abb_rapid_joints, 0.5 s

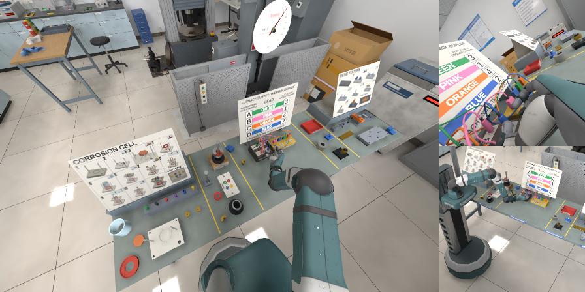R joints -51 76 89 -66 81, 477 567 83, 3 98 -20, 100 -3 3, 15, tips 17 25 107, 17 67 108, 7 44 74. Torso joints 707. Base. Head 65 55. Camera -30 239 848, 24 52 -82, 91 -42 0
MoveAbsJ [-50.8,75.5,88.8,-66.2,81.4], vmax, fine, tool0;
g_MoveTo 14.8;
Set_thumb [16.6,25.5,106.6];
Set_index [17.2,66.6,107.9];
Set_middle [6.7,43.9,74.1];
Set_torso [707.4];
Set_base [0.0,0.0,0.0];
Set_head [65.0,55.0];

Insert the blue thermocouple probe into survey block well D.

MoveAbsJ [-47.5,64.1,105.3,-71.5,81.4], vmax, fine, tool0;
g_MoveTo 12.9;
Set_thumb [17.1,27.3,106.6];
Set_index [16.8,66.7,107.6];
Set_middle [6.7,44.1,73.6];
Set_base [0.1,0.0,0.0];
